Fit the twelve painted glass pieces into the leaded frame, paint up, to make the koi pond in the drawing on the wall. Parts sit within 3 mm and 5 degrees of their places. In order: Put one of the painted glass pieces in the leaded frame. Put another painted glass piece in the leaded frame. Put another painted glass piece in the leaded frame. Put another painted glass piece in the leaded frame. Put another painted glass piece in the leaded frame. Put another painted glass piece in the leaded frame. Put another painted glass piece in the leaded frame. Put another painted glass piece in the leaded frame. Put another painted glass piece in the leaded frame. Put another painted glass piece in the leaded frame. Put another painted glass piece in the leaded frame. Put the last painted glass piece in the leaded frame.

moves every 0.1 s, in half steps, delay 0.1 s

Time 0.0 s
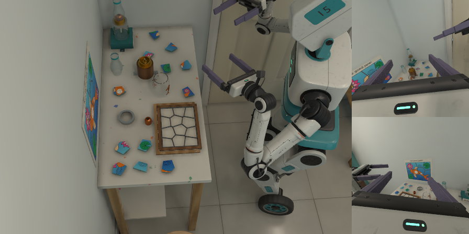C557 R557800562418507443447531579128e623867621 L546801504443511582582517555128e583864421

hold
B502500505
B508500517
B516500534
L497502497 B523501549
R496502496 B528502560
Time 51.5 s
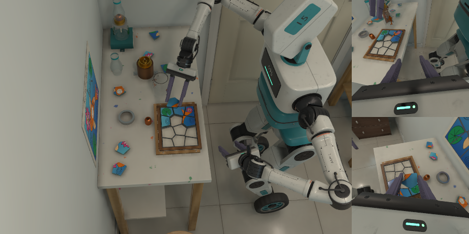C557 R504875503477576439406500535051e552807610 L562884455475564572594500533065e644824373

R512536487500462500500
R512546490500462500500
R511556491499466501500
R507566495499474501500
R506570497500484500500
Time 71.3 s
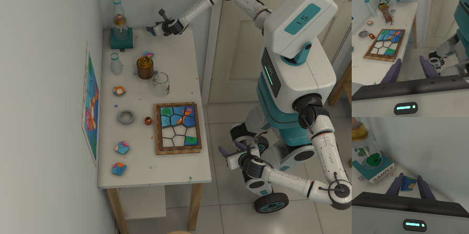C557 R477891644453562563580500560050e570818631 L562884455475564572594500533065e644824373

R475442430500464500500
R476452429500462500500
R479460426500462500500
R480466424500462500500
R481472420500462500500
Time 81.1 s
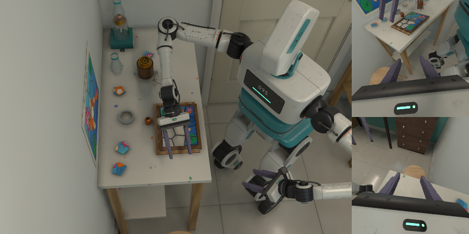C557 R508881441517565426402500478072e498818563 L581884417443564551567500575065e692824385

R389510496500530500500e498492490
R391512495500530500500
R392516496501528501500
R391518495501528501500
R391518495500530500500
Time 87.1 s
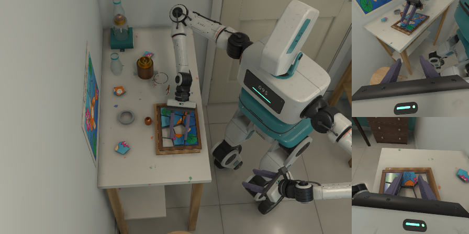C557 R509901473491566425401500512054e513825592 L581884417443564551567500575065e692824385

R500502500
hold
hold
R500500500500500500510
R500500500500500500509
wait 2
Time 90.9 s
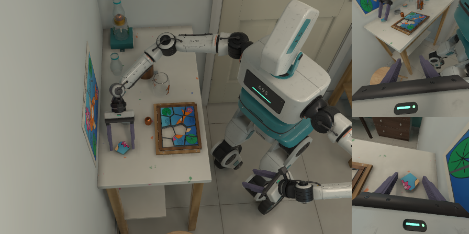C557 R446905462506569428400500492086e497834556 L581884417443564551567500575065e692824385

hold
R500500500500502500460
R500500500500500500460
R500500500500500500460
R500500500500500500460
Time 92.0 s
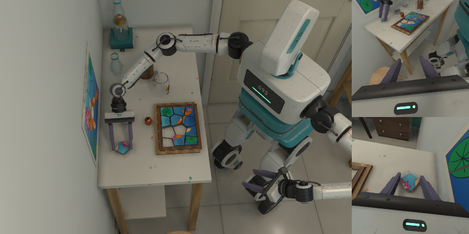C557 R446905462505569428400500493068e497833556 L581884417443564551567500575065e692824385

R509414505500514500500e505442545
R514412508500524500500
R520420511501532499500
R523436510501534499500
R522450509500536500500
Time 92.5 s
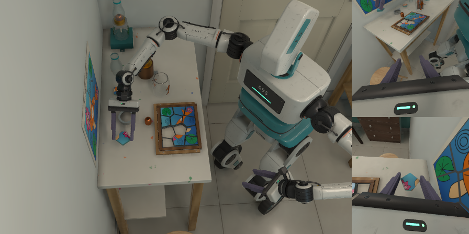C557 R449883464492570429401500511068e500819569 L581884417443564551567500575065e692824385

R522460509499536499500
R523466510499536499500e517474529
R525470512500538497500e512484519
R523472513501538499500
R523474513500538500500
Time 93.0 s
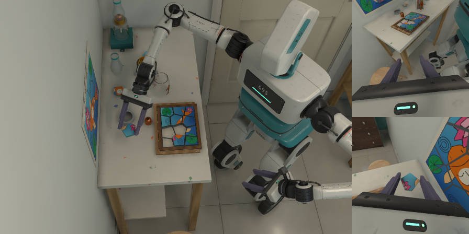C557 R456872467469570435410500544068e505810578 L581884417443564551567500575065e692824385

R523476513500538500500
R525480512499538499500
R526484513499538499500
R527486514500538500500
R530488514500538500500
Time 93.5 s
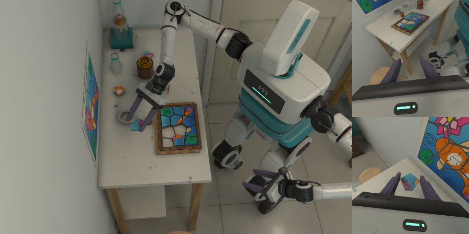C557 R462866470448570450431500572068e505807578 L581884417443564551567500575065e692824385

R529492516500538500500
R529496516500536500500e489470449
R530498514500536500500e489470444
R532500516501538499500
R530504517501538499500
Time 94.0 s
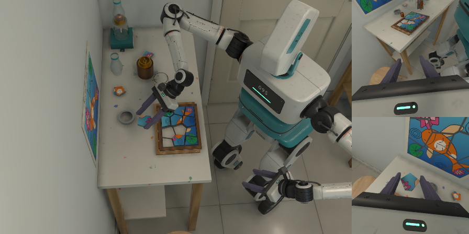C557 R471863474434569471460500592068e502801566 L581884417443564551567500575065e692824385

R530508517500536500500
R532510516500536500500
R532512516500538500500e500478426
R530514514500538500500e503480426
R529516516500538500500e502494433
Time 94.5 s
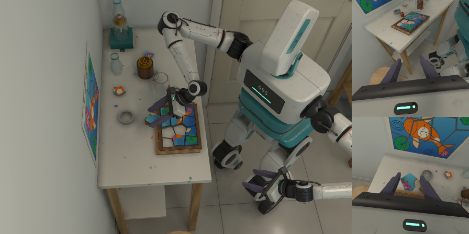C557 R479866479428569496494500600068e500797548 L581884417443564551567500575065e692824385

R528520517501538499500e502506436
R527522514501536499500e505508439
R527526514500536500500e508504442
R526530513500536500500e513496441
R525534512500536500500e515498443
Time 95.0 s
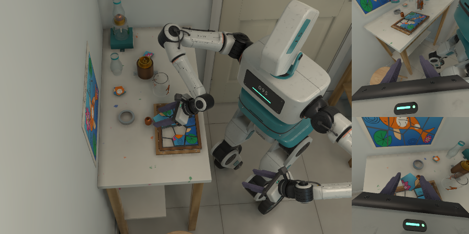C557 R486870482431570519526500597068e501797530 L581884417443564551567500575065e692824385

R525540512500536500500e509514449
R525558515500536500500e502536453
R523574513499534499500
R517578508499522499500
R510574504500512500500
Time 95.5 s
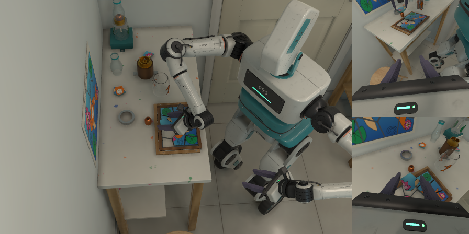C557 R494885486442569543560500580068e503803516 L581884417443564551567500575065e692823385

R504556501
R501538501
R501518499
hold
R500500500
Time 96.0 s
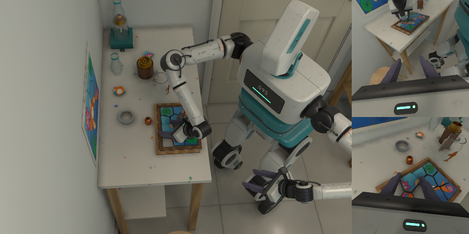C557 R495899487445569547564500577068e503812512 L581884417443564551567500575065e692823385

hold
hold
hold
R500504500
R501510501
R501510501
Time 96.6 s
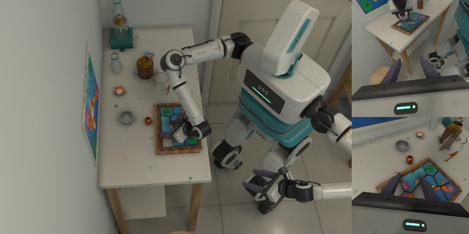C557 R495899487445569546564500577068e503813512 L581884417443564551567500575065e692823385

R500508500
hold
R500504500
hold
hold
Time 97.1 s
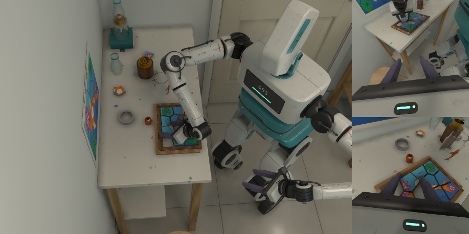C557 R495901487445569546564500577068e503814512 L581884417443564551567500575065e692823385

hold
R500500500500502500510
R500500500500502500509
hold
hold
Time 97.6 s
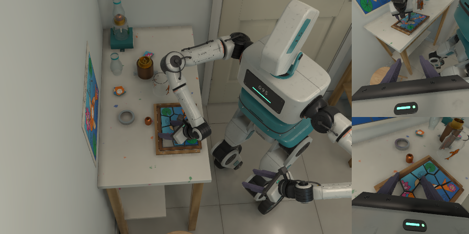C557 R495901487445569547565500576077e503814511 L581884417443564551567500575065e692823385

R500488500
R500470500
R489450509500502500500
R473436527500506500500
R454444547501508501497
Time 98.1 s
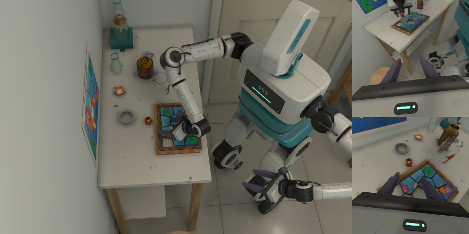C557 R494893489446569547566500575077e502810514 L581884417443564551567500575065e692824385

R436470566501508501500e485470573
R425490575503510503500
R421498577503508503500
R421500577501508501500
R423500578501508501500
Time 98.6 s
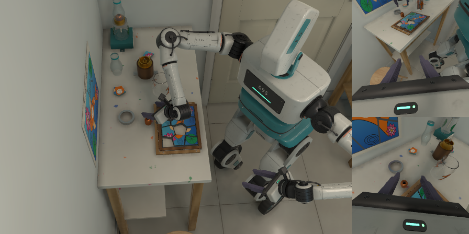C557 R475888507449568552571500570074e498804534 L581884417443564551567500575065e692824385

R424500577501506501500
R422500575501506501500e500514574
R422500575501506501500e502524572
R423502578502508504500e504530569
R423506578502508504500e505530554
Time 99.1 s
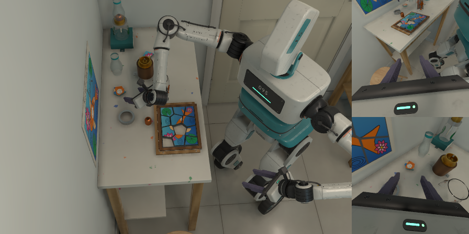C557 R454888529453567556576499565074e498807555 L581884417443564551567500575065e692823385

R422508575501508501500e506532546
R431518567501508501500e504530531
R446534553502508504500e499538513
R465540533502506504500e499534504
R486538512
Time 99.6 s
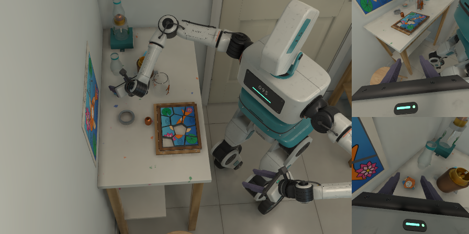C557 R436893547457566562582500558074e499816565 L581884417443564551567500575065e692823385

R499526499
hold
R500504500
hold
hold
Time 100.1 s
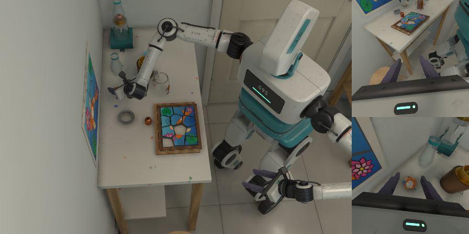C557 R435898548456565562582500558074e498820564 L581884417443564551567500575065e692824385

R501514499
R501530499
R500532500
R500526500
R501514499
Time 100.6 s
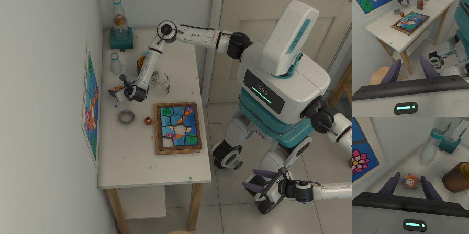C557 R435904548456565562582500558074e498822563 L581884417443564551567500575065e692824385

R500506497
R499502499
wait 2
R500500500500500500460
R500500500500500500460
R500500500500500500460
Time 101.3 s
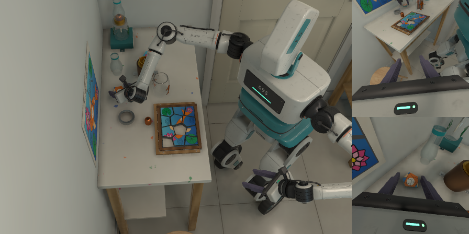C557 R435905548456565562582500558074e498823562 L581884417443564551567500575065e692824385

hold
R500500500500500500460
R500500500500500500460
R500496500500498500490
R501482499500496500490
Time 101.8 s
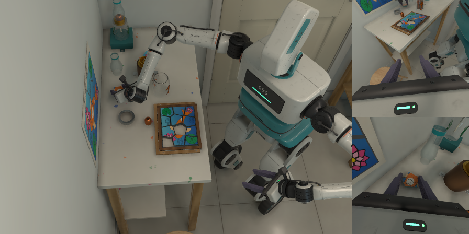C557 R435905548456565562582500558056e498823562 L581884417443564551567500575065e692824385

R500466497500492500490
R495464493500480500500
R494470489500468500500
R494478486501464499500
R494482483501464499500
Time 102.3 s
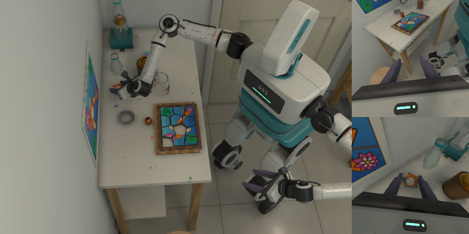C557 R435897546445566552569500572056e500819569 L581884417443564551567500575065e692824385

R495484479500464500500e520506549
R498484476500462500500e523506549
R497486473500464500500
R500486467500464500500
R503488462500464500500
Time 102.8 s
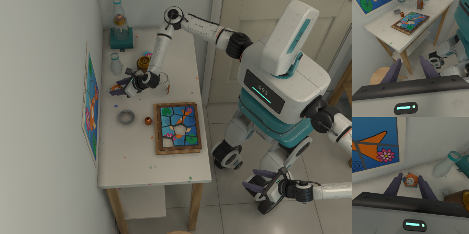C557 R433893539431566531540500591056e506819582 L581884417443564551567500575065e692824385

R504488460499462501500
R510488457499462501500
R515490454500464500500
R518492451500464500500
R521492448500464500500
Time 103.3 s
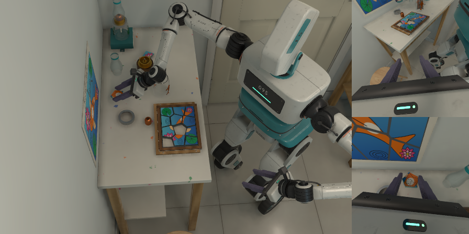C557 R436890527424565505506500600056e511821590 L581884417443564551567500575065e692824385

R528494447499462499500
R535494445499462499500
R537494445500464500500
R542496446500464500500
R547496446500462500500
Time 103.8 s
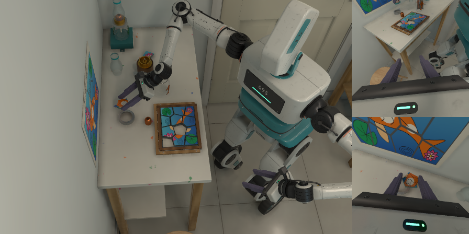C557 R445888512427566479472500596056e515822595 L581884417443564551567500575065e692824385

R554496447500462500500
R557498450499464499500
R559498451499464499500
R562498454500462500500
R565500459500462500500
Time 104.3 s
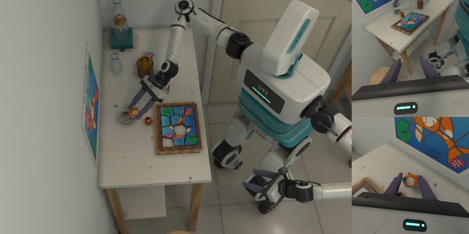C557 R460887498439566455440500580056e518823598 L581884417443564551567500575065e692824385

R565502465500464500500
R565502468499464499500
R567502472499462499500
R566504476500462500500
R564504480500464500500
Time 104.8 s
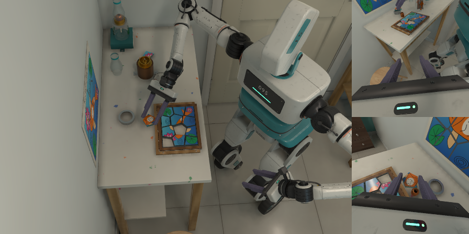C557 R476888490457566438418500557056e522824602 L581884417443564551567500575065e692824385

R564504483500462500500
R562506489500462500500
R561506493500462500500
R561506493500462500500
R559508498500462500500
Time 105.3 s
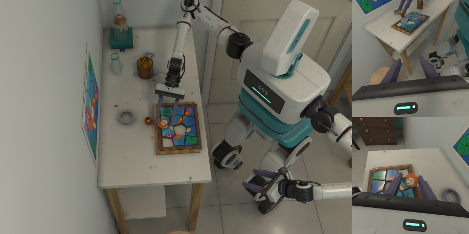C557 R495889486483566426403500522056e526825605 L581884417443564551567500575065e692824385

R557508501500462500500
R552510502500462500500
R544510502500462500500
R537510504500462500500
R534516504500464500500
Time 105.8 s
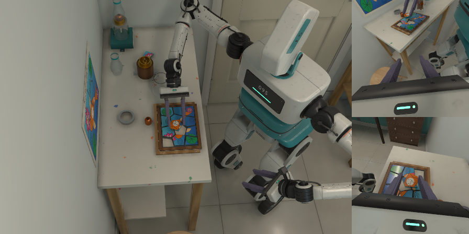C557 R508892486509566425401500488056e525824604 L581884417443564551567500575065e692824385

R528524505500468500500
R517528502500480500500
R506528503
R500518500
R500506500
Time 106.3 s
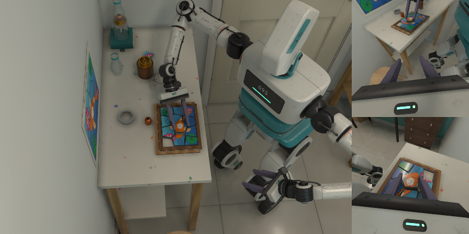C557 R513899487523565428405500469056e520824600 L581884417443564551567500575065e692824385

hold
hold
R499506501500502500500
R499510501
R500510500
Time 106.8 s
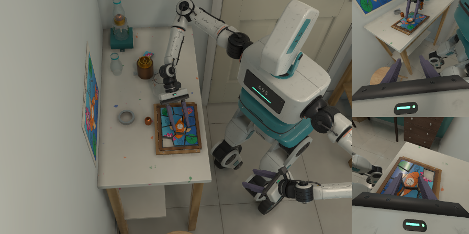C557 R513900487523566428405500470056e520825600 L581884417443564551567500575065e692824385

R500508500
hold
R500502500
hold
hold
hold
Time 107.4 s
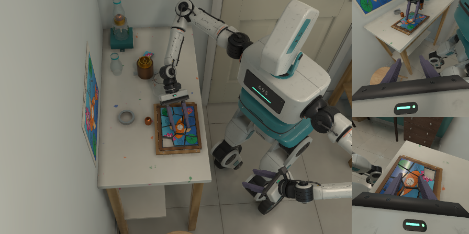C557 R513901487523566428405500470056e520825599 L581884417443564551567500575065e692824385

R500500500500500500510
R500500500500500500509
hold
hold
R500490500
R500470500
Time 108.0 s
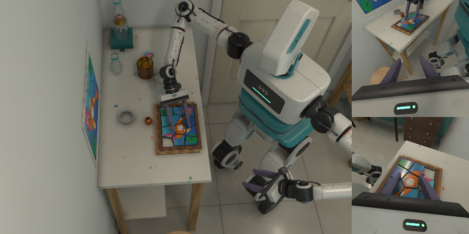C557 R513901487523566428405500470065e520825599 L581884417443564551567500575065e692824385

R499444501500502500500
R496420504500504500500
R491406510500510500508e542504531
R484400520500518500500e550512535
R472410534501526499500e557518539
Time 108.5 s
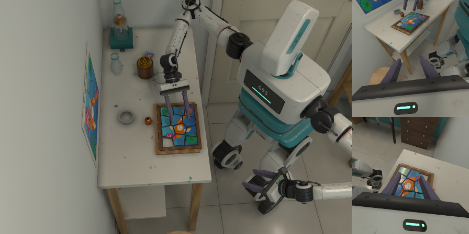C557 R512882488518566427403500476065e526824605 L581884417443564551567500575065e692824385

R457428547501532499500e561522537
R447452563500536500500
R445478577500538500500
R447494587501536499500
R449498594501534499500e583524525
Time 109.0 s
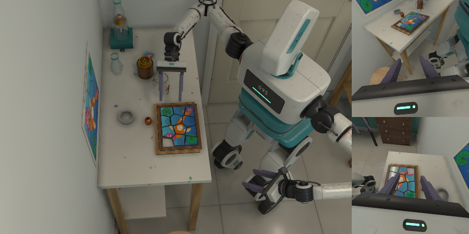C557 R501868503496566425400500505073e545830615 L581884417443564551567500575065e692824385

R450500601501534501500e580522517
R453502601503534500500e573516513
R455502602501532499500e564512507
R455500602500530500500e557510503
R459502604503528500500e550508502
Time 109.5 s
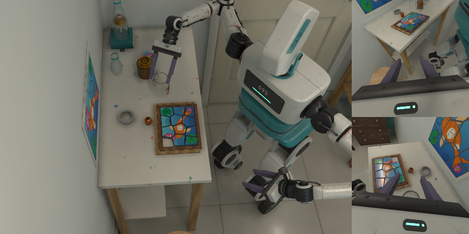C557 R486867533472567431408500539073e566835620 L581884417443564551567500575065e692824385

R462500603503528500500e541504500
R463500605501528499500e538502500
R465500606501530499500e534504499
R468500609503530500500
R470500609503532500500
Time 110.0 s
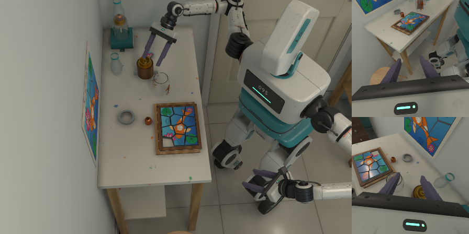C557 R477867562455568442422501562073e577837619 L581884417443564551567500575065e692823385

R475500610503534500500
R478500610501534499500e524500498
R480500604500536500500
R484502594501538499500
R489514580503536500500
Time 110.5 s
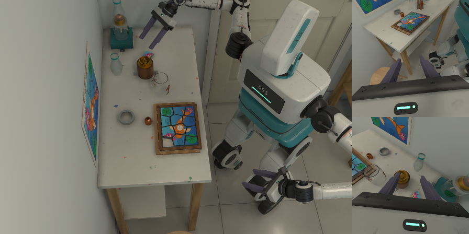C557 R471868592439569460445501584073e584836619 L581884417443564551567500575065e692823385

R491536563503534500500
R495566544501528499500e520516494
R497590524500516500500
R499596510500508500500
R502588504e503512497
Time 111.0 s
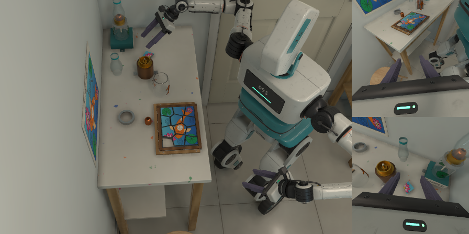C557 R469884605432569476467501594073e590838617 L581884417443564551567500575065e692823385

R501570501e497490503
R500550500e490476507
R500530500e492480506
Re499494501
hold
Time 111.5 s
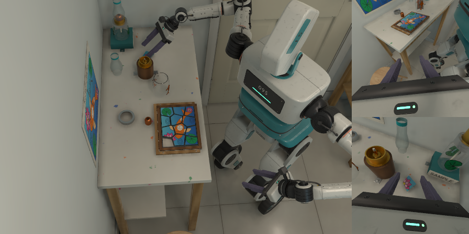C557 R469898605432570476467500595073e588837618 L581884417443564551567500575065e692824385

hold
R500500500
R501508501e499494501
R501524501e493484505
R500530503e490486505
R500528503e492492503
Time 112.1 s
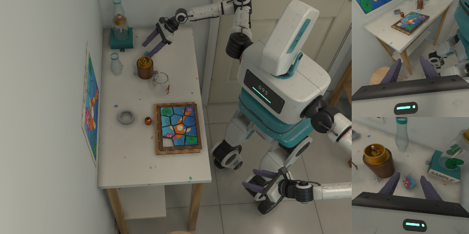C557 R469900605432570476467500595073e588835618 L581884417443564551567500575065e692824385

R501520501e493494502
R500510500e494486503
R500504500
hold
hold
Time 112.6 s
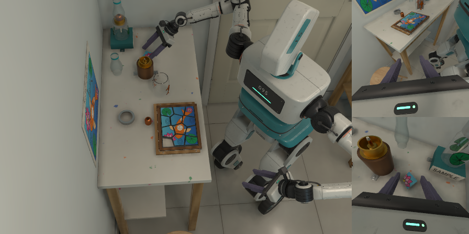C557 R469905605432570477467500595073e586833619 L581884417443564551567500575065e692824385

R500500500500502500460
R500500500500502500460
R500500500500500500460
R500500500
R500500500500500500460
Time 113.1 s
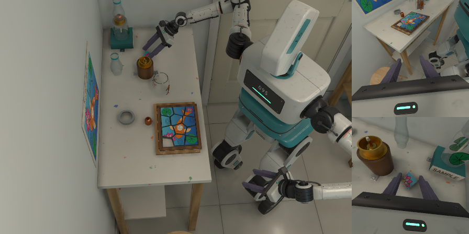C557 R469905605432570477468500595055e586832619 L581884417443564551567500575065e692824385

R500500500500500500490
R500488500500500500490
R500466500500500500490e499462504
R501440499e504444504
R500416497500498500500
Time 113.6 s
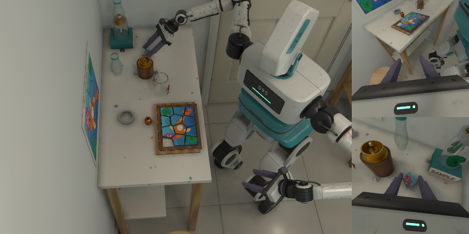C557 R469900606432570477468500595054e586829620 L581884417443564551567500575065e692824385

R501400496500496500500
R501394493499494501500
R502398483499486501500
R506410473499476501500
R507438460500470500500
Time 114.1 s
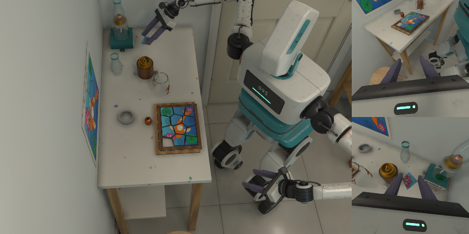C557 R470873603434570472461500592054e589817619 L581884417443564551567500575065e692824385

R511472447500464500500
R511494434499462501500e479530505
R514500426499462501500e476530505
R518502419500462500500
R520502410500462500500
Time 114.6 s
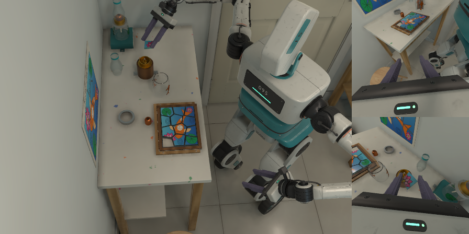C557 R473867586447569451432500573054e585822620 L581884417443564551567500575065e692824385

R522502403500462500500
R523500399500462500500
R524500394499462499500
R524500391499462499500e443506499
R525500390500462500500e438510497
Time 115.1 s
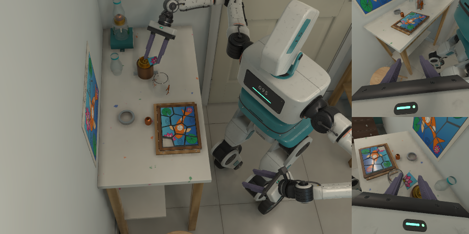C557 R478868561465569437412500548054e575823621 L581884417443564551567500575065e692824385

R525498390500464500500
R525498390500464500500
R525500390500464500500
R524500391499464501500
R524502391497464500500
